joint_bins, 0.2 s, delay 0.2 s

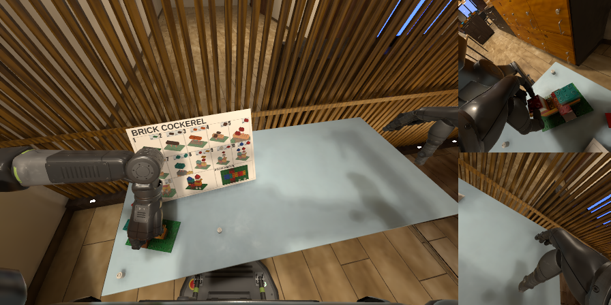R joints 40 110 -30 114 -82 54 -164, 395 -470 293, 0 0 -100, 100 0 0, 96, tips 15 -12 123, 21 106 124, 4 106 125, -13 107 122, -28 104 102. L joints 92 54 -105 132 107 -92 -107, 226 229 106, 6 8 -99, 99 -10 6, 17, tips 17 -24 106, 19 -68 109, 7 -45 63, -10 -43 56, -22 -42 51. Torso joints 235. Base. Head 0 46. Camera 117 -2 597, 63 0 -78, 0 -100 0

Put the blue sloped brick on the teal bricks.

128 128 128 128 128 128 128 255 128 128 128 128 128 128 128 128 128 128 128 128 128 128 128 131 129 130 129 132 126 129 67 127 130 128 126 125 127 128 129 132 128 129 131 129 130 130 128 128 128 128 128 128
